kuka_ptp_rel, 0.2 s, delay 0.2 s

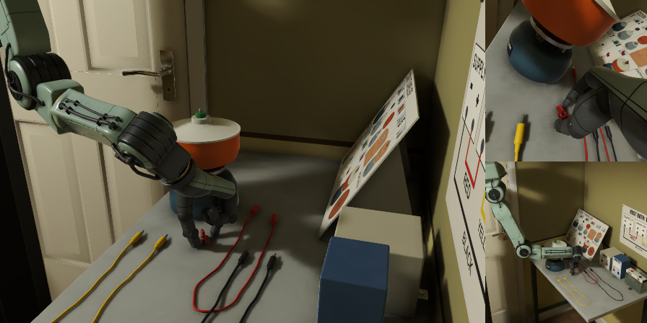R joints 21 14 75 37 -89 -89, 556 -51 19, 0 0 -100, 39 92 0, 17, tips 20 31 149, 20 81 150, 8 52 89, -14 48 80. Torso joints 758. Base. Camera 900 -730 485, -34 86 -38, 93 36 -1

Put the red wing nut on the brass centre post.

GRIP(4.9)
SET_thumb({thumb_x 0.9, thumb_y 3.2, thumb_z 0.1})
SET_index({index_x 0.8, index_y -2.4, index_z 0.3})
